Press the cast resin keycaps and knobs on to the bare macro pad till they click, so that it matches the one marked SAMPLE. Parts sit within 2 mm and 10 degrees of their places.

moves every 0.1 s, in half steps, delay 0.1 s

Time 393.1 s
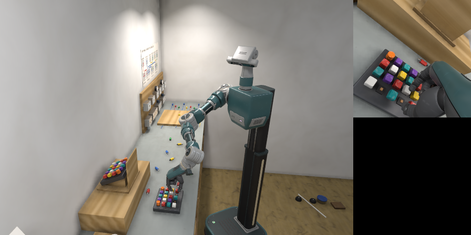C522 R496696493507600499402507516011t516528624i515566626m506542573r490541565l478539559e518639573

R504510499m500501501
R502510501m500501501
R502510501
hold
R502500501
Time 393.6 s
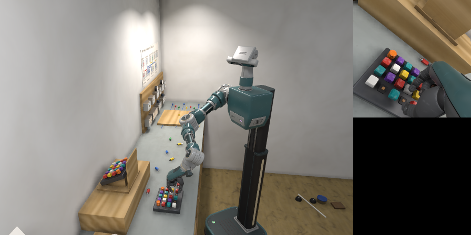C522 R496698493507600499402507516012t516528624i515565626m506543574r490540566l478539559e519640572

R502488501
R502482501
R502486501
hold
hold
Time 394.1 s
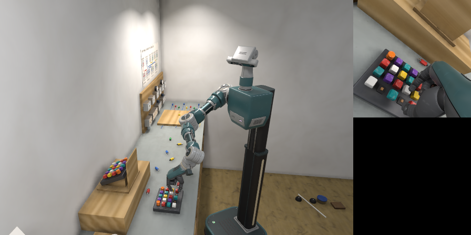C522 R497696493507600499402507517012t516528624i515566626m506543574r490540566l478539559e518639572

R500488500t500498500i500502500
R501478504t500497500i500503500e488478503
R499470525500502500500e472468520
R494466552500504500500e462478542
R490470582500506500500e455492569
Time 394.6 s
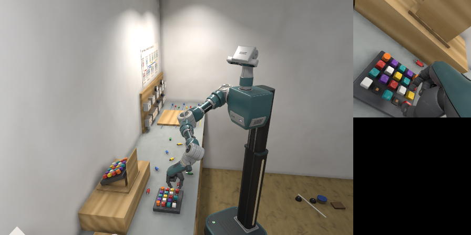C522 R496691496506600499402507517016t515525624i515568626m506543574r490540566l478539559e516636574

R487476601500506500500e454500588
R485484612500508500500e457502599
R488490613502508499500
R490496613502508499500
R490498613502508499500
